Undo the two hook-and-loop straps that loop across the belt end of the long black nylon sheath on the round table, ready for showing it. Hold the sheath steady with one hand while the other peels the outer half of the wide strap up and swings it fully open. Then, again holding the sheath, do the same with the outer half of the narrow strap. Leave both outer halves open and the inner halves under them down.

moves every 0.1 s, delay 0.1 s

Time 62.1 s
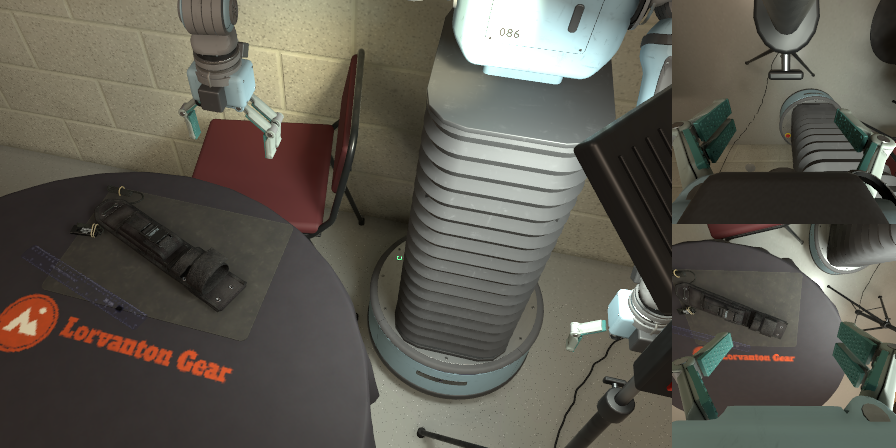C550 R462653421500600500597500474120e473573476 L612706352500600500403500526120e627667408

hold
R498499500
R490497499497497502500
R476494497494493505500
R459491497491489508500
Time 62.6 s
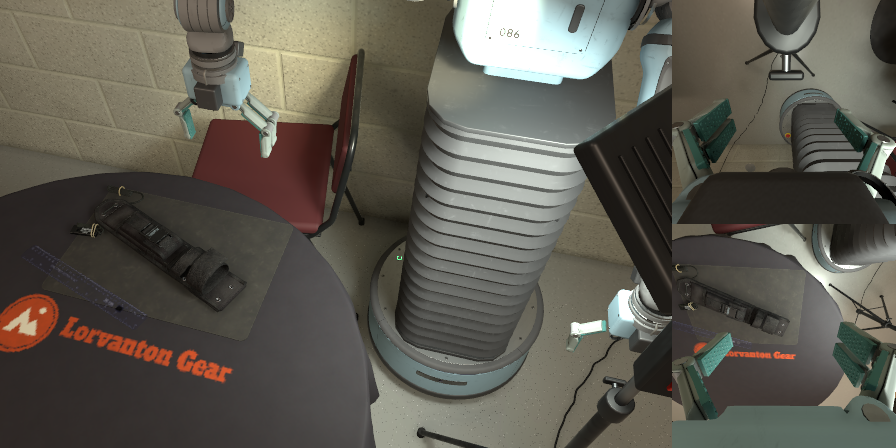C550 R458652421497600496598502479120e472575479 L612706352500600500403500526120e627667408

R444489500489486511500
R432491505489484514500
R426498512491484517500
R427509520495485519500
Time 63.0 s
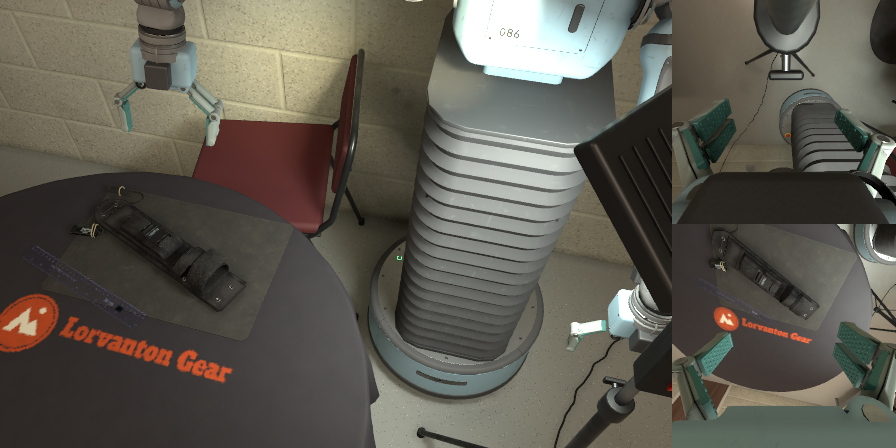C550 R430649423483596477598517501120e466591490 L612706352500600500403500526120e627667408

R433524524500486518500e491566511
R444541524505485515500e496567495
R461556518510484510500e502567483
R481566508514482506500
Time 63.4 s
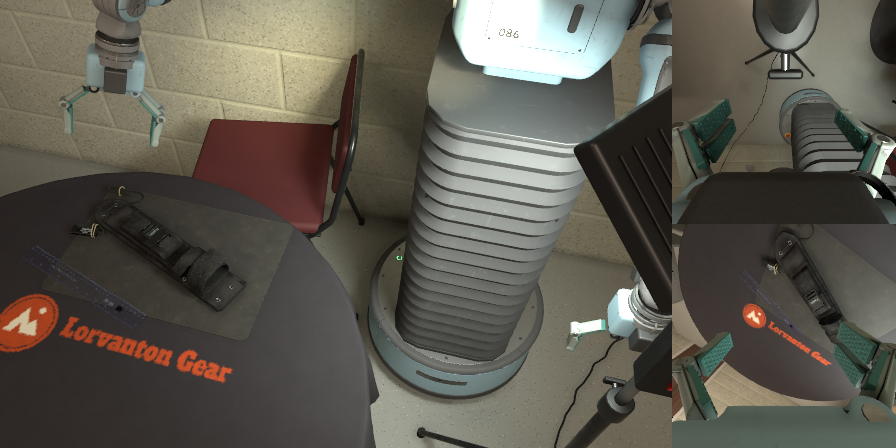C550 R406665433473593475591534525120e464620490 L612706353500600500403500526120e627668407

R501571496517479502500
R517566485517478499500
R528555477516477497500
R533544474514477495500
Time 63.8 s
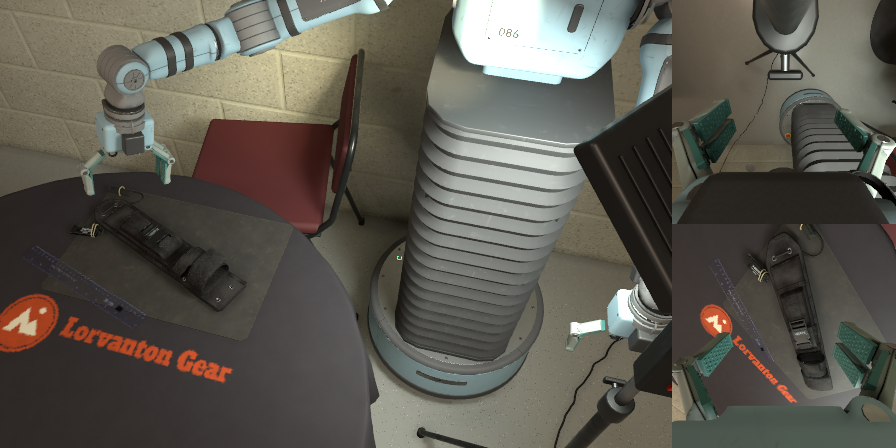C550 R411693428482598489576521561120e470640472 L612706352500600500403500526120e627667408

R530531477511480495500
R524521481508484496500
R514510489504491498500
R506503496
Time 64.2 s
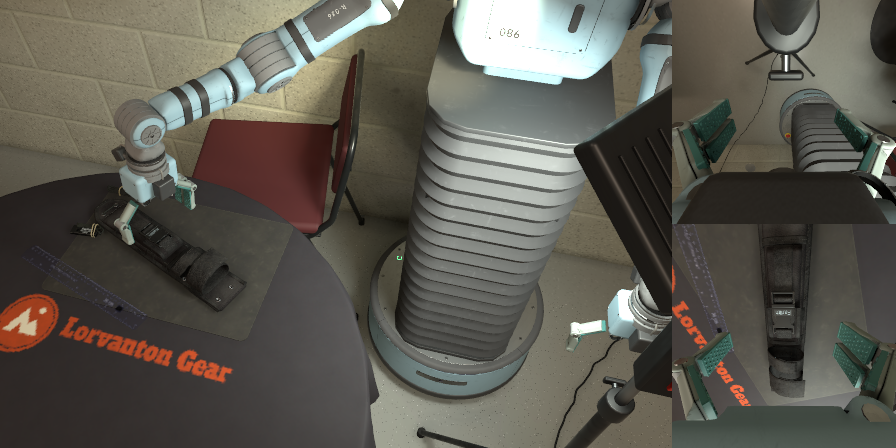C550 R421703420489599497560509579120e474644460 L612706352500600500403500526120e627667408

R502501499
R500500500500500500500
hold
R500500500500500500485
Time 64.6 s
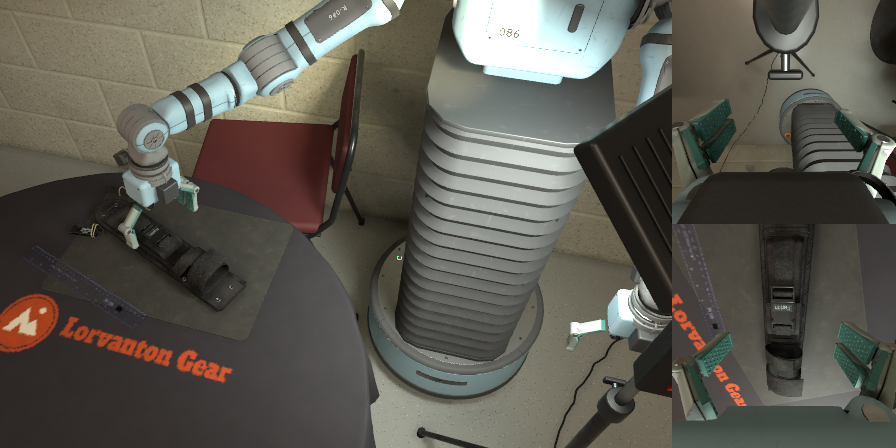C550 R422703420489599497560509580120e475644459 L612706352500600500403500526120e627667408

R500503500
R500506500500500501460
R499511499500500501462
R498516499500500502500
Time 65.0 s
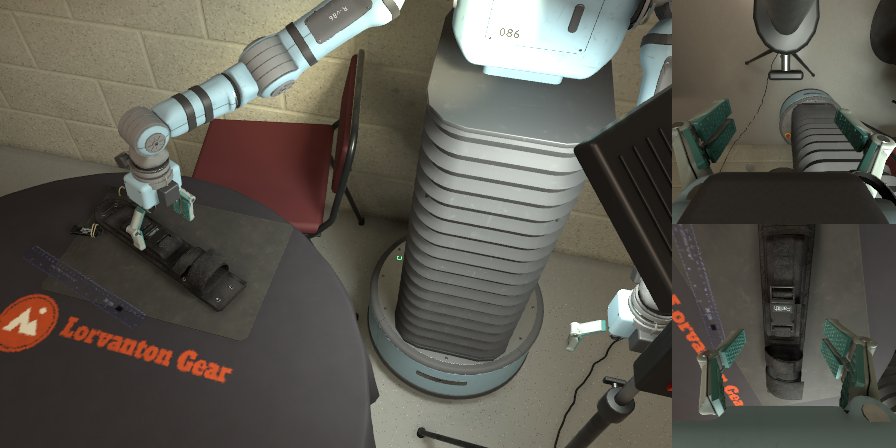C550 R421706420489599497560509580077e475645458 L612706352500600500403500526120e627667408

R498518499
R499516500
R499512500
R499510499
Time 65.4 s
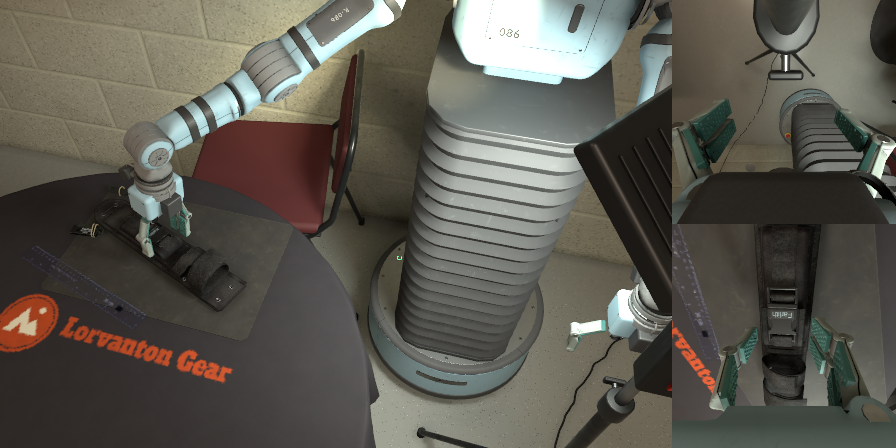C550 R421713420488599497560510580068e476644455 L612706352500600500403500526120e627667408

R499507500
R499503500
hold
R500500500
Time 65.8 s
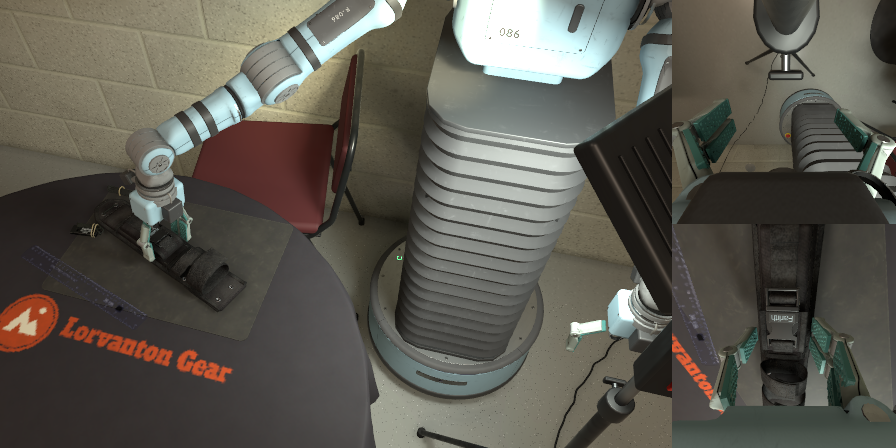C550 R420715420487599497560510580068e477643453 L612706352500600500403500526120e627667408

hold
R500500500501500500460
R500500500501500500460
R501500500500500501460
R501500500500500500460
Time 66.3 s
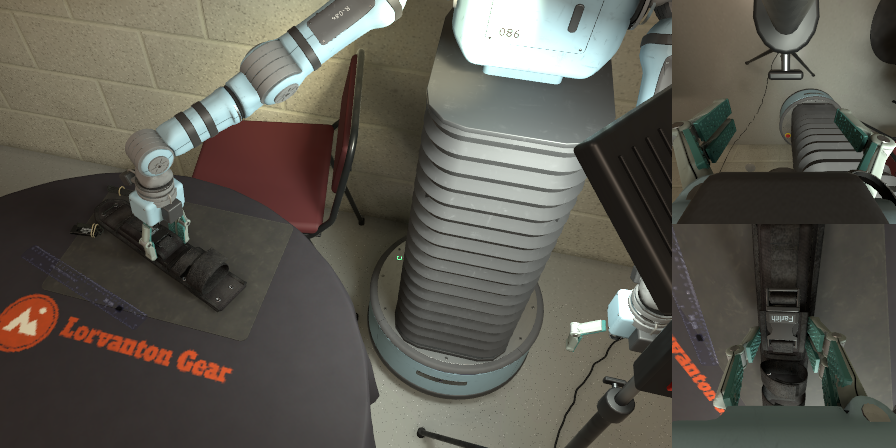C550 R420715420487599498560509580052e477643453 L612706352500600500403500526120e627667408

R500500500500500500490
R500500500500500500490
R501500500500500500490
hold
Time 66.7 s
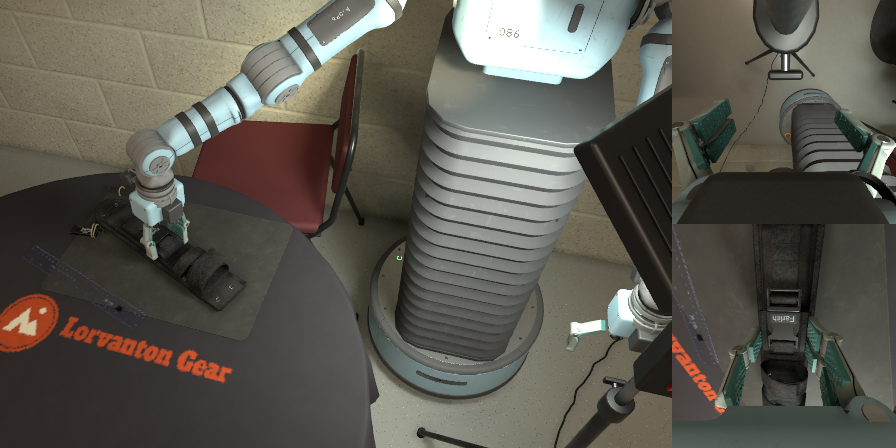C550 R420715420487599498560509580052e477643452 L612706352500600500403500526120e627667408

R500500500
hold
hold
R500497500 L501500501499501501500
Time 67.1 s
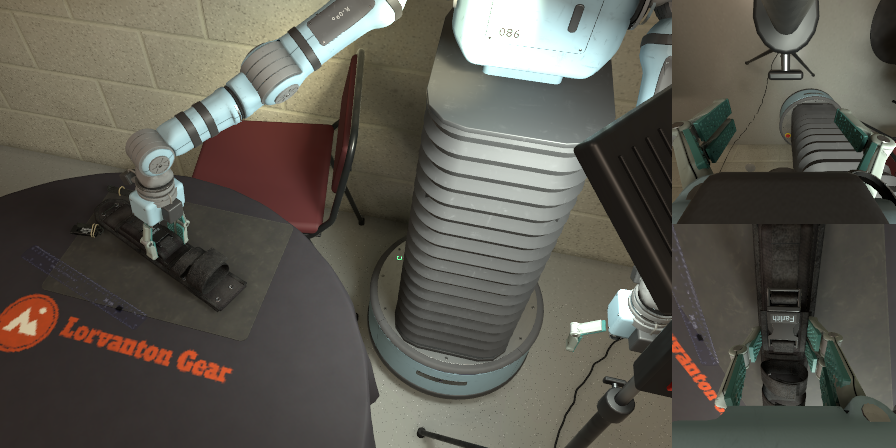C550 R420715420487599498560509580052e477643452 L612706352500600500403500526120e627667408

R500492500 L502501501498503502500
R502485499 L503502502497505503500
R504478497 L504503504496508505500
R510473493 L504502507494511506500
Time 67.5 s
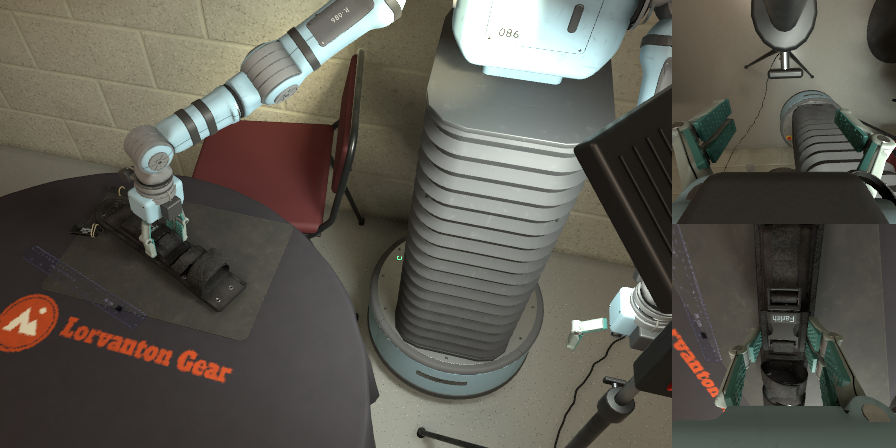C550 R421711419487599498560509580052e476645456 L612706353496600496405498532120e630670410

R518469488 L503501509493513507500
R527472481 L501499510493514507500
R534478476500498499500 L499496512493515507500
R539485472500497499500 L496494513494515507500
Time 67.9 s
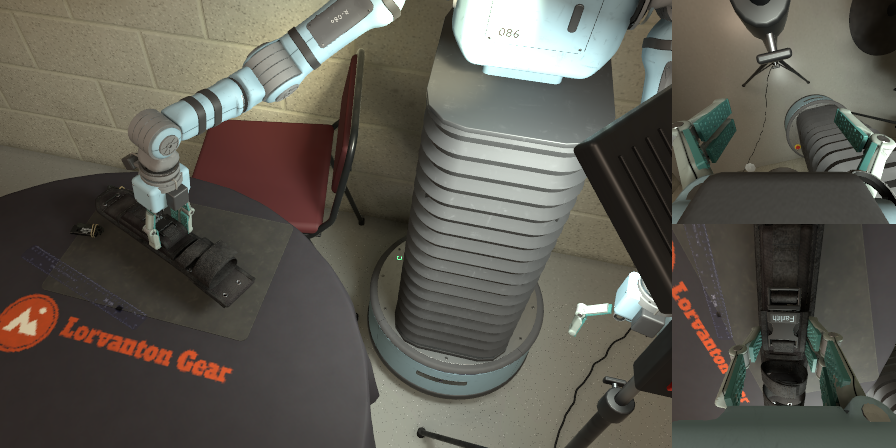C550 R430699412486599498559510580052e478649458 L613706357485598487414493551120e637675418

R542491470500497499500 L494492515494515507500
R543496469500496499500 L491491516494516507500
R542499470499495499500 L489490516494516506500
R543500470499495499500 L485488515495516506500
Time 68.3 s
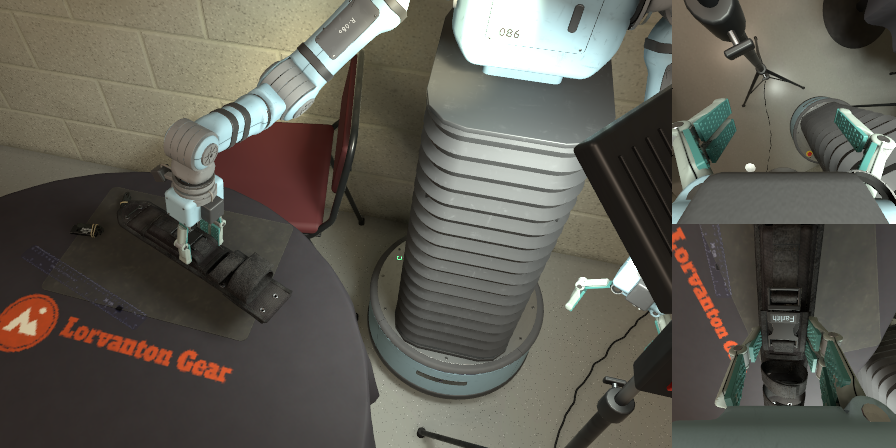C550 R447696400486599498555509583052e486655450 L610702364472594482429492570120e642678424

R544502470500495499500 L480488513495516507500
R545503470500495499500 L474488508496516508500
R544504471500495499500 L470488502496516508500
R543505472500495499500 L464490494495516509500
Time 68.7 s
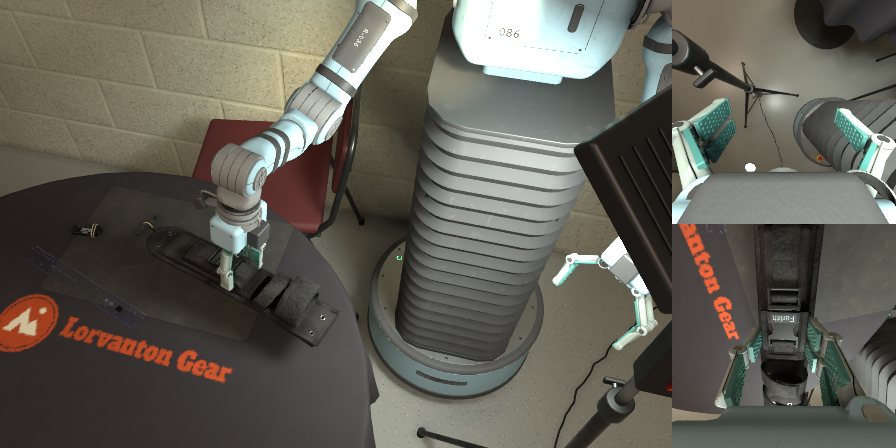C550 R466697387487599497549509587052e499659440 L601697368459590483449492585120e638679425

R543505473500494499500 L458492487494515509500
R544506474499494499500 L454495482493515509500
R545506475499494499500 L453498479492515508500
R546507475500494499500 L452501478491514508500
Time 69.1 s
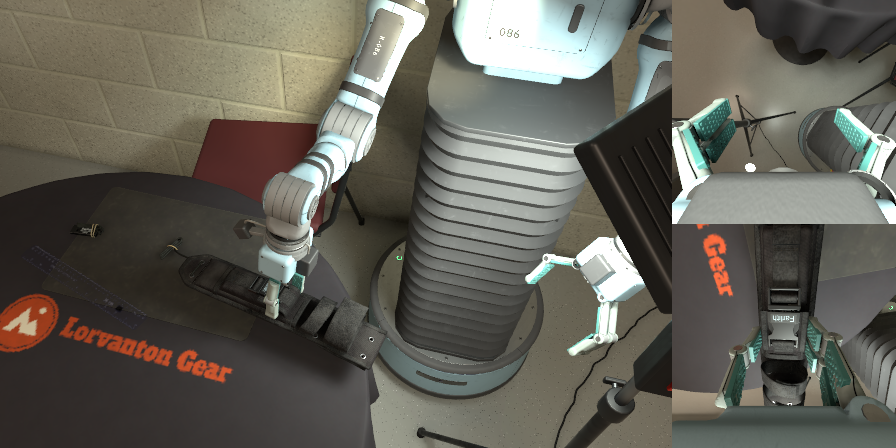C550 R485700375488599496541509591052e513660431 L582695362445582487471496596120e626675420

R544507476500494499500 L454503479490513507500
R543506478500493500500 L458505481488512506500
R542507480499493500500 L460507483487511505500
R538507483499494499500 L467507488488509503500
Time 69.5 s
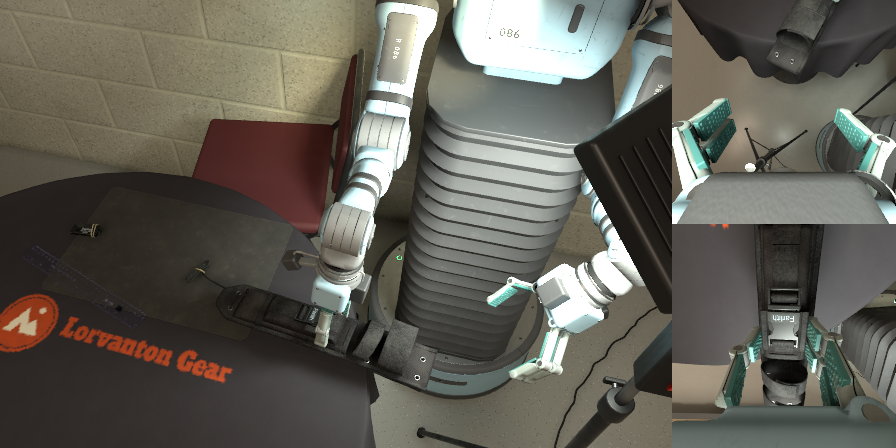C550 R505703365488599496532508594052e527657424 L563697354435575489492508599120e616670415

R535507486500494499500 L475507492490507502500
R530508488500494499500 L483505494493504502500
R525510490499495499500 L490503497496502501500
R519513494 L496501499
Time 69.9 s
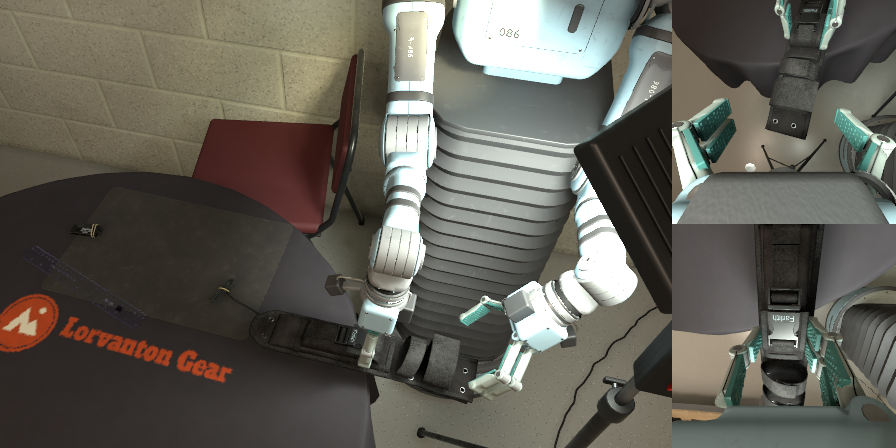C550 R519707359489599495524507597052e534653421 L553700350431571487502520598120e613667414

R512515497 L498500500499500500500
R505514499
R501512500
R499508500500500500500
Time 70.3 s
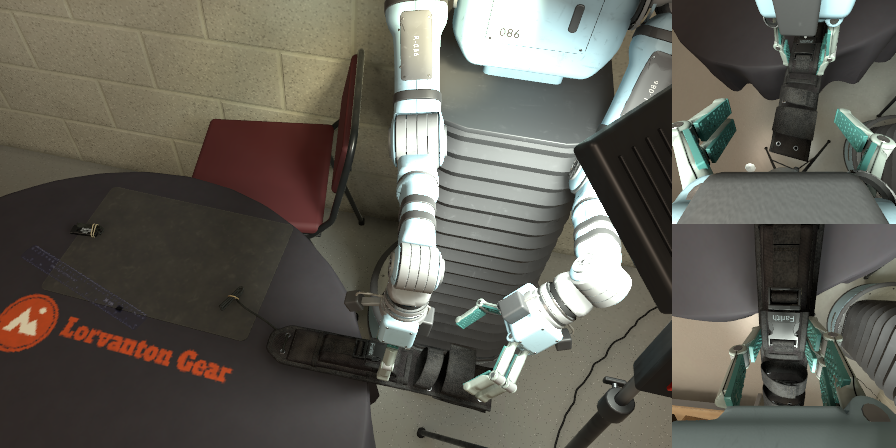C550 R524714357490599495522508597052e536653420 L552700350431571486502521598120e612667414

R499504500
hold
R500500500
hold
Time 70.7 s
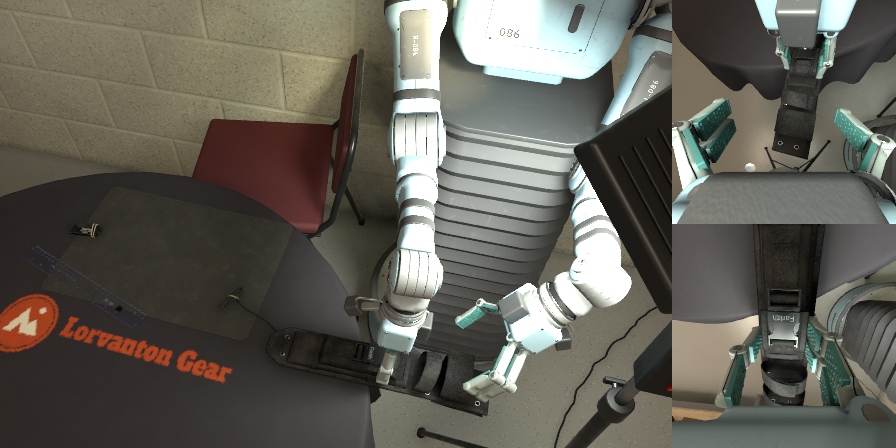C550 R523715357490599495522507597052e535652420 L552700350431571486502521598120e612667414

hold
hold
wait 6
L502507498
L504515497
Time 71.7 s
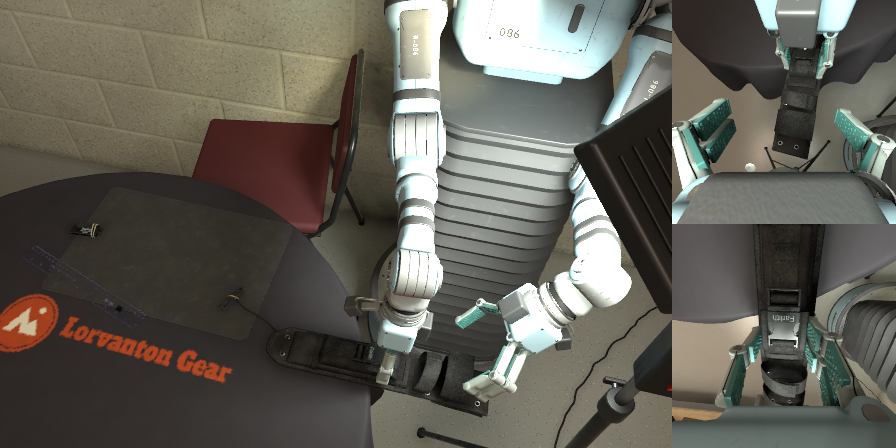C550 R523715357490599495522508597052e535652420 L552701350431571486502521598120e613667414

L505520495
L504522493
L500519491
L498513491
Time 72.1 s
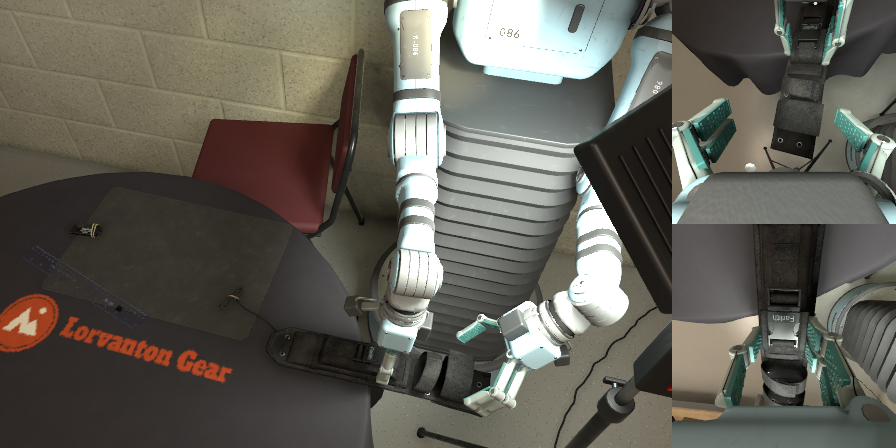C550 R523715357490599495522508597052e535652420 L553710347431571487502521598120e615666410

L498507492
L499500493
L500496495499499500500
R500500501 L500495496498498500500
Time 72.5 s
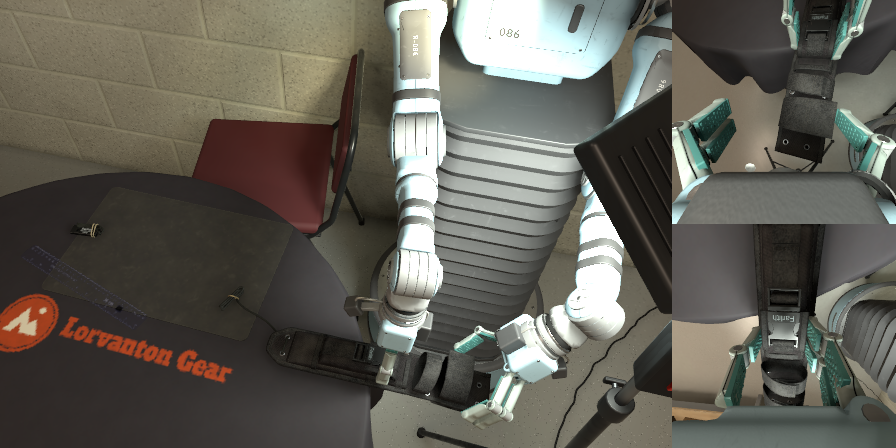C550 R523715357490599495524508597052e535652419 L553711344431571486502521598120e614663407

L500493495497498500500
L501491494497498501500
L501489492496497501500
L501488490496496501500
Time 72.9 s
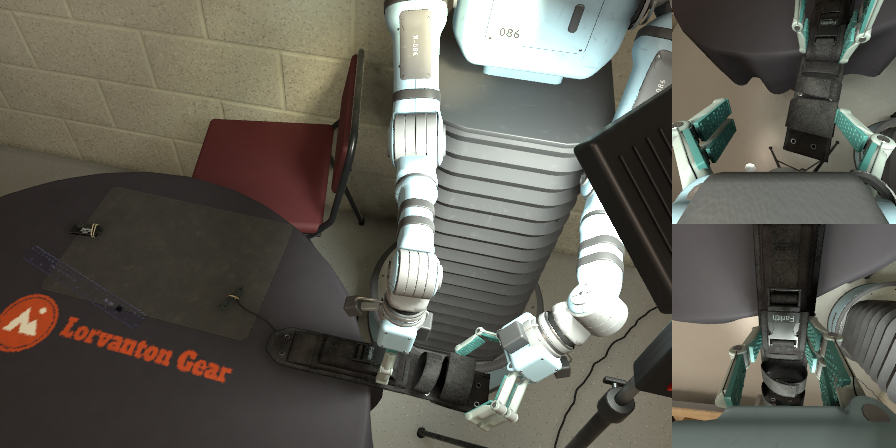C550 R523716357490599495522507597052e535652420 L553708341431570481499525597120e614664408

L500487486495494501500
L499487482493494501500
L499488479492493502500
L498491477492493502500
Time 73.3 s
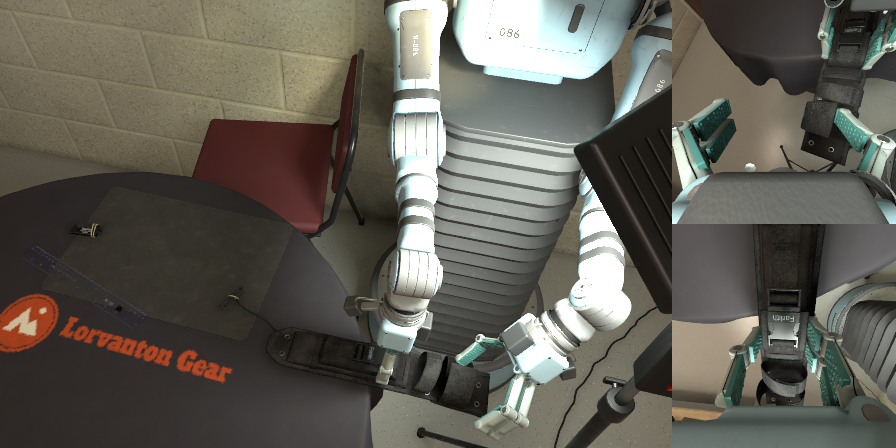C550 R523716357490599495522507597052e535652420 L552702332432565466488535593120e614663408

L498496477492493502500
L498500478492493502500
L498503481493493501500
L497506485494494501500
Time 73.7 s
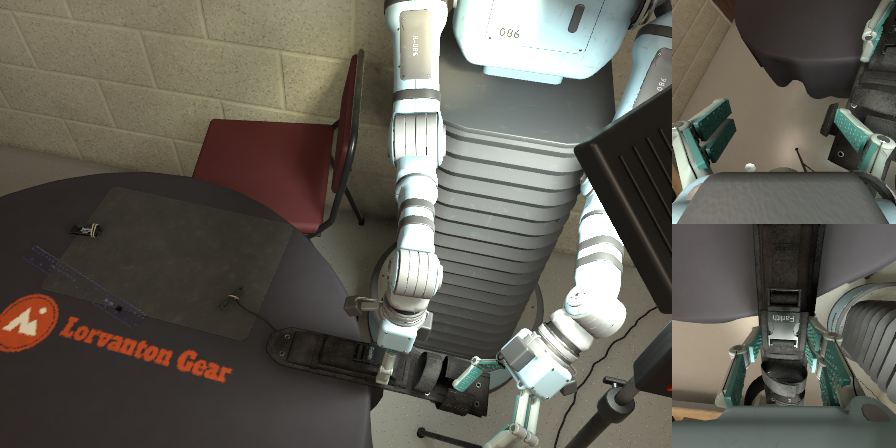C550 R523716357490599495522508597052e535652420 L552702324434560455480543588120e613660405

L498506490495495501500
L499505494496496500500
L499502498498498500500
hold
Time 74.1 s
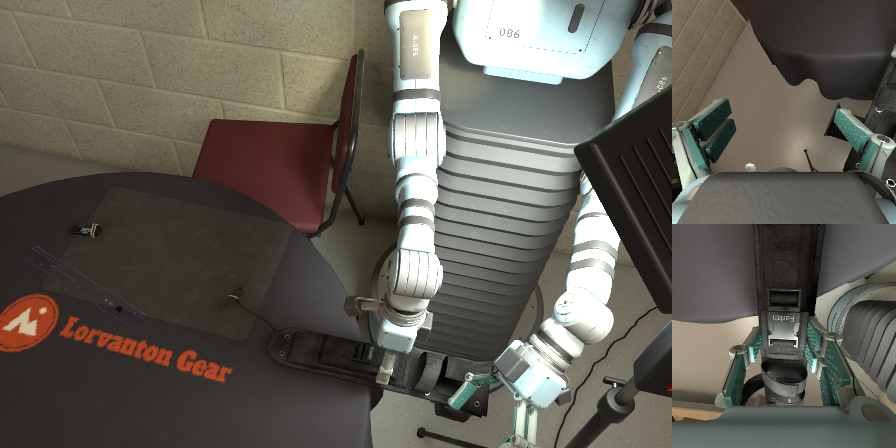C550 R523716357490599495522507597052e535652420 L551704321436557448475548584120e612659404

L500496502
L500491506501501500500
L498487513503503499500
L494486519506505499500
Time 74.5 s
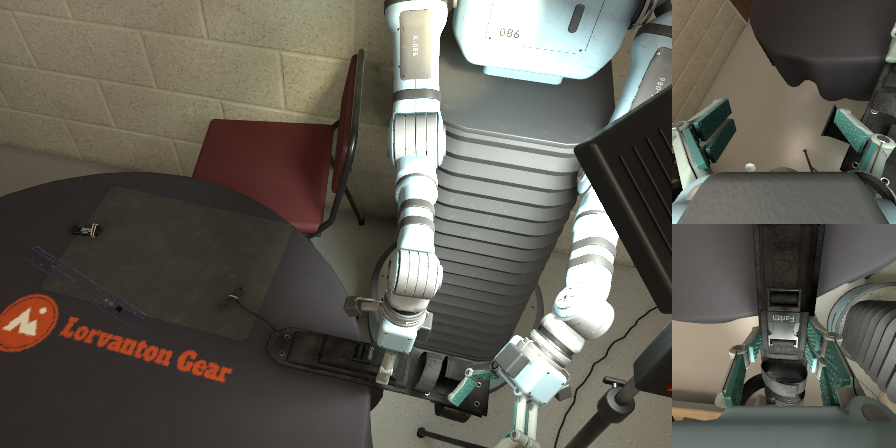C550 R523716357490599495522507597052e535652420 L550701324436558451476546586120e611661407

L490491524509509498500
L487497526512512498500
L486504526513512498500
L486509526513512497500
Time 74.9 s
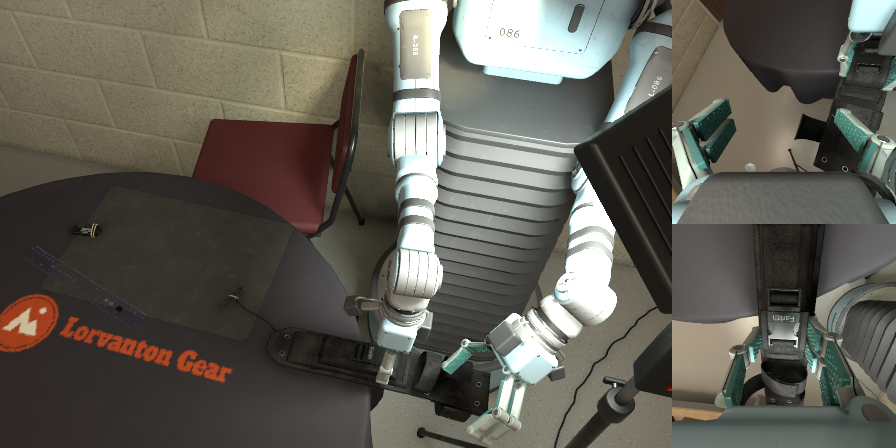C550 R523716357490599495522508597052e535652420 L545699334432567470491532594120e609660407

L489513525511510498500
L493515522508507498500
L496513516504504499500
L498509509
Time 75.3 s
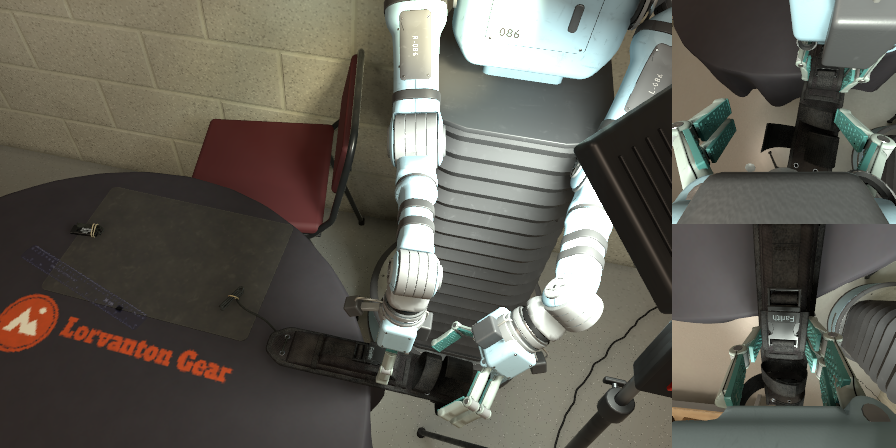C550 R523716357490599495522507597052e535652420 L542705343432571485501522598120e608658406

L500504504
hold
hold
hold
L499506499
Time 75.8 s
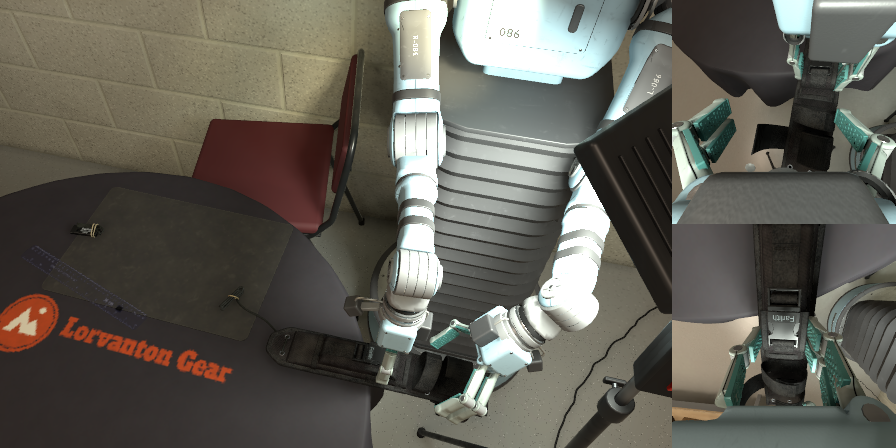C550 R523716357490599495522507597052e535652420 L542706344431571486502521598120e608658406

L497512498
L498511498
L499507498
L499503498
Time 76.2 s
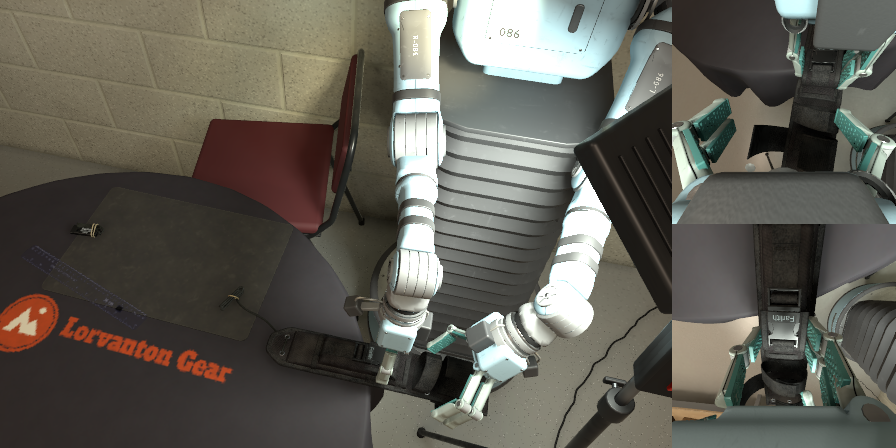C550 R523716357490599495522507597052e535652420 L541711343431571486502521598120e607655403

L499501498
L499499497
L500499496
L500498496
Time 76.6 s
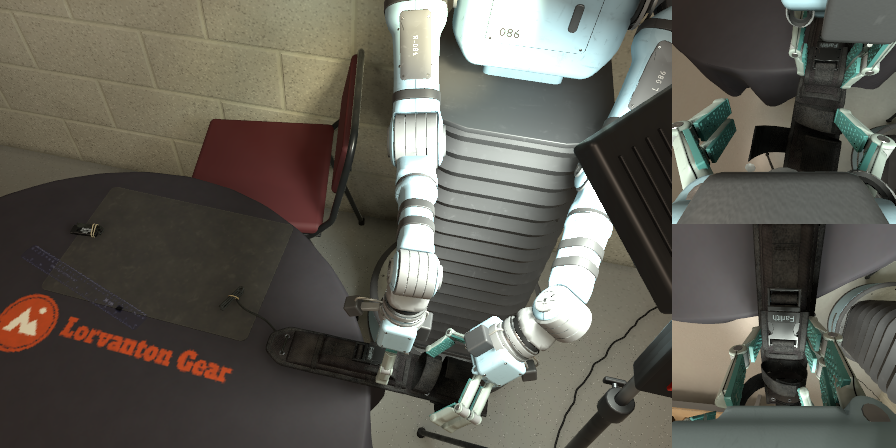C550 R523716357489599495523508597052e535652420 L540711342431571486502521598120e607653401

L500496496498499500500
L501495496497498501500
L501495495497497501500
L500494494497496501500
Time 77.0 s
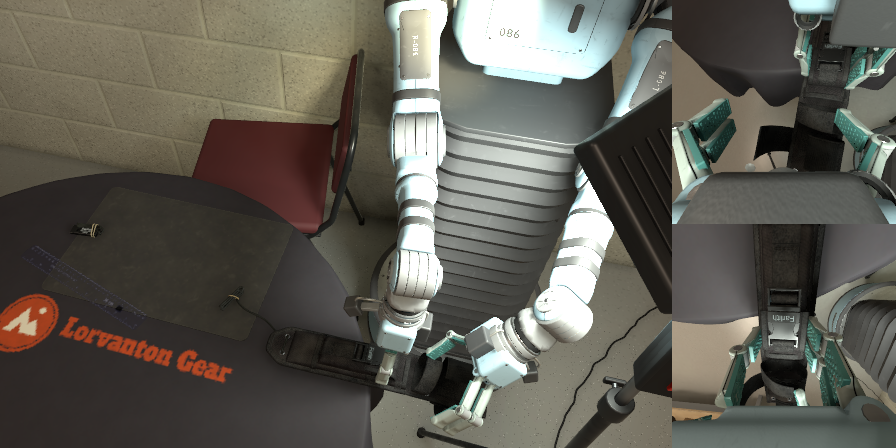C550 R523716357489599495523508597052e535652420 L541709341431571483500523597120e607654402

L500492492495496501500
L500491488494495501500
L500492486493494502500
L499493484492493502500
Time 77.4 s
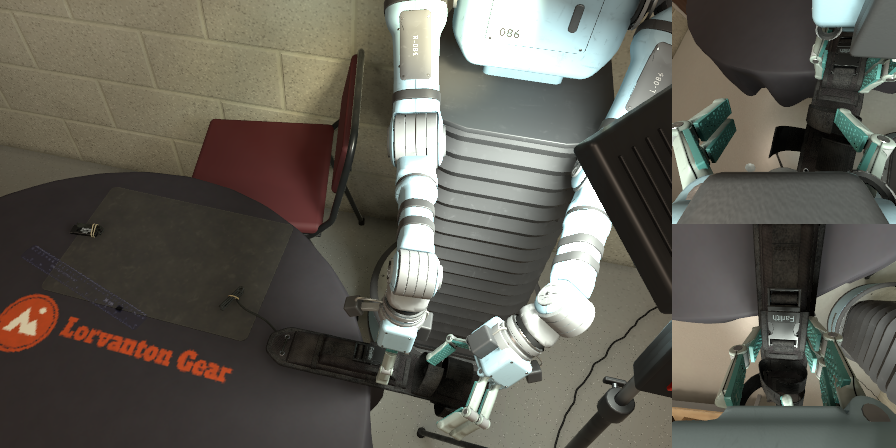C550 R523716357490599495522507597052e535652420 L541706336432568474493530595120e607656404

L499496483492493502500
L499500484492493502500
L499502485492492502500
L498504488493493501500
